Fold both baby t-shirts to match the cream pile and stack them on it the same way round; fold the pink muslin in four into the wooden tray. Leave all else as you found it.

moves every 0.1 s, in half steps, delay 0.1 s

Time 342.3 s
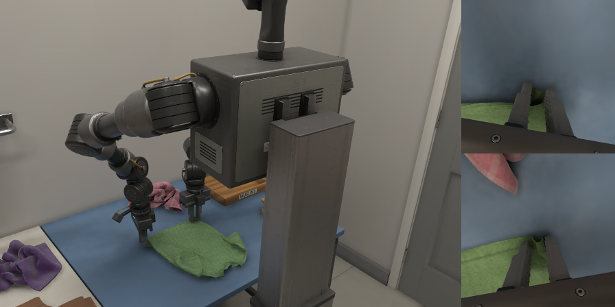C524 R471735613500600500579500561016e514622622 L429735573503600502459499591016e401620540

R499506497500500500496 L499504502500500500495
R496506498
R496506498498500499497 L499504502502498501497
R496506495
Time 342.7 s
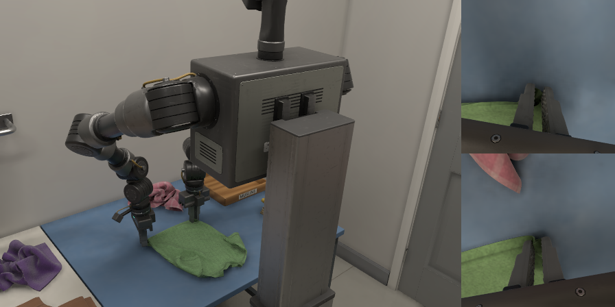C524 R470735612500600500579500561007e514622622 L430735573503600502459500591007e401620540

R497504496501500498495 L498506499500500500495
R495504497
R498506499
R498506499
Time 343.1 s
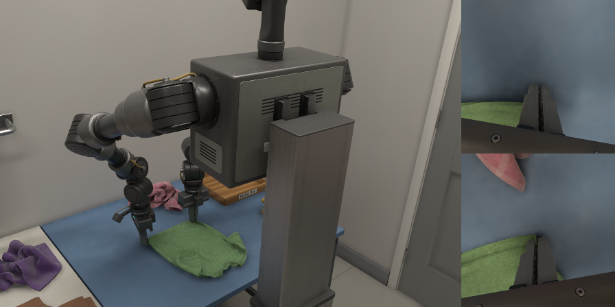C524 R470735611500600500579500561003e513623621 L430735573503600502458499591002e400620540

hold
hold
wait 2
R500500500 L496498503499508502500
R500492500 L495492504499516502500e499498502
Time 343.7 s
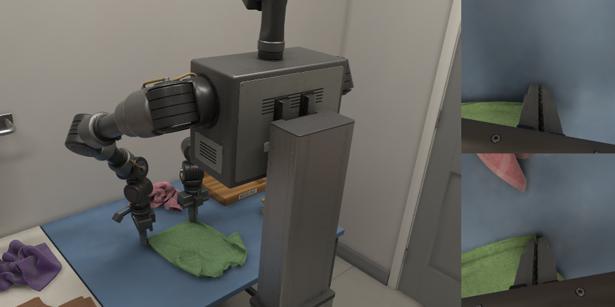C524 R470735611500600500579500561003e513622621 L429735573503600502460499592002e400619540

R499486502500498500500 L496486507498522504500e498496499
R500480504 L496480507498526504500
R502476501499498502500 L498476508500530504500
R502474501499498502500 L498474508501532503500
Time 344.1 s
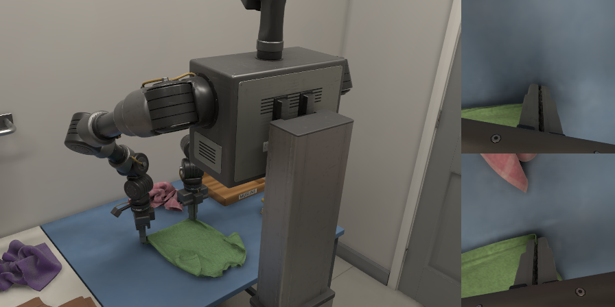C524 R470731612500600500578500562003e513620623 L428731575501600501477499597002e400617541

R501474503 L498476508499534502500
R501476503498498499500 L495476509499536502500e497482510
R501478503 L496478507497534501500e496490503
R501480503500498500500 L497478505499534502500
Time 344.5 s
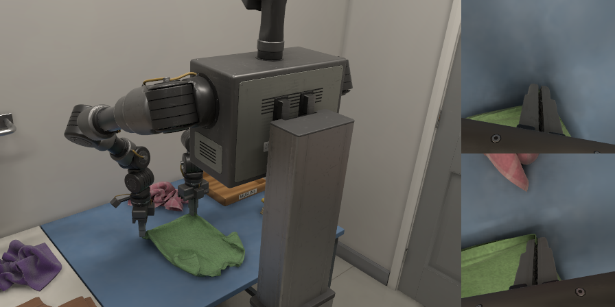C524 R470726612500600499578501563003e514616627 L428726577500600500500500600002e399614543

R502480501 L500480504499534502500
R504482502 L503482504500536500500
R503482504 L504482505500536500500
R501482503 L503482504500538500500e497486505
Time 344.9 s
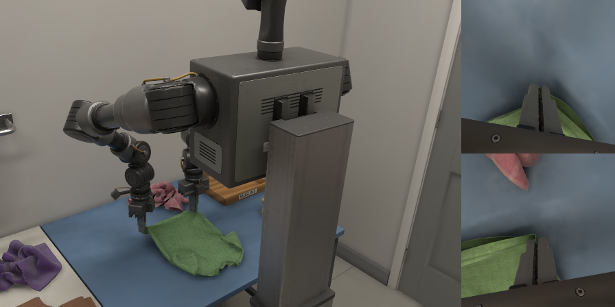C524 R470723613500600500577501563003e515614629 L428722577500600500524500597002e399610544

R502482501 L503482504500540500500e497492501
R502484501 L503484504500540500500e497492501
R503484504 L503484504500540500500
R504484502 L504484505500540500500
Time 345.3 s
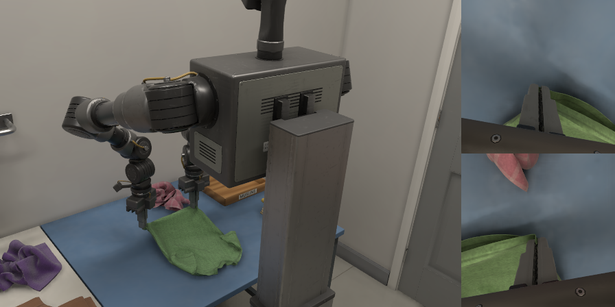C524 R470719613500600500577501563003e516611630 L429719578500600500550500587002e399608545

R504484505 L504484505500538500500
R504486502 L504486505500536500500e500490504
R502488501 L503488504500532500500e498498499
R502490501 L502490501500528500500e498498499
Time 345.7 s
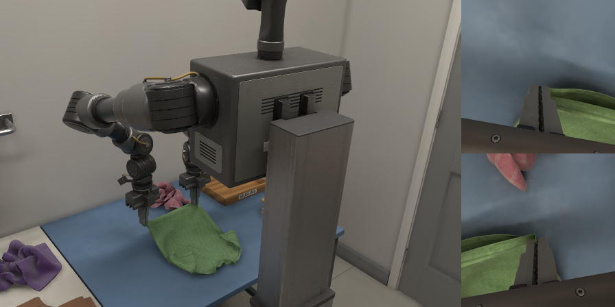C524 R471716614500600499577501563003e516609632 L430716579500600500570500571002e398605546

R502490501 L502492501500524500500e499494502
R502492501 L502492501500518500500
hold
L500498500499504502500
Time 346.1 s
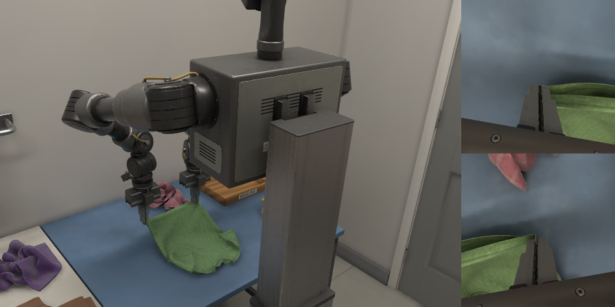C524 R471715614500600499577501563003e517608633 L430715579500600500579500562002e398604546

R500500500
hold
hold
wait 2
R498508504 L499508502
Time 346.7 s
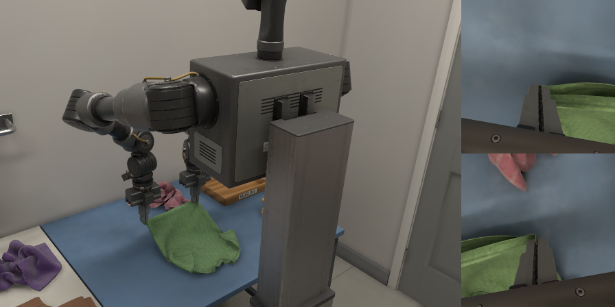C524 R471715614500600499577501563003e517608633 L430715579499600500579501561002e399604547

R498516508 L495516504501500498500
R497524510501500498500 L492524507
R494528511 L491528509499498497500
R494530511 L491530509
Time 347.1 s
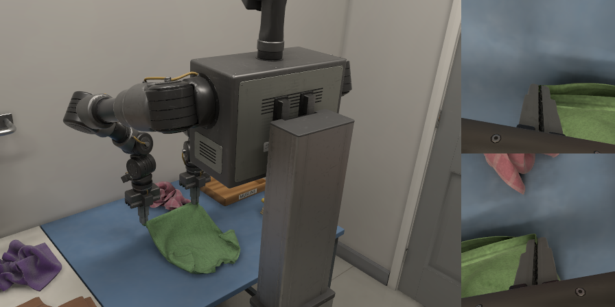C524 R471718615500600500577500563003e516611631 L429718580500600500579500561002e400607546

R496530512 L492530507500498500500e509530496
R496530512 L495532506e508536488
R495532509 L494532508e511534492
R494534508 L492532507500498500500
